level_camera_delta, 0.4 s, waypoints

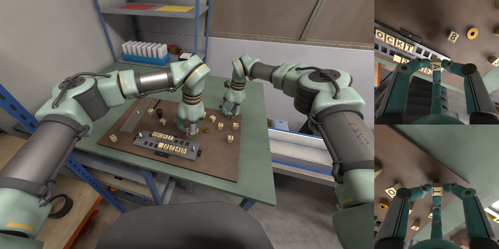R 212 485 558, 0 100 0, 97 0 -24, 18, tips 0 -18 147, 18 11 147, -10 6 146. L 9 426 390, -3 100 2, 77 1 64, 18, tips 0 18 146, 18 -11 147, -10 -5 146. Base. Head -3 45. Camera 1427, 0 71 71, 100 0 0

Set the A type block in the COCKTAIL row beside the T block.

R500500500500500500485t500504498i495496497m501499500 L459501503506395500485t500497499i496503498m502500499 B500500500
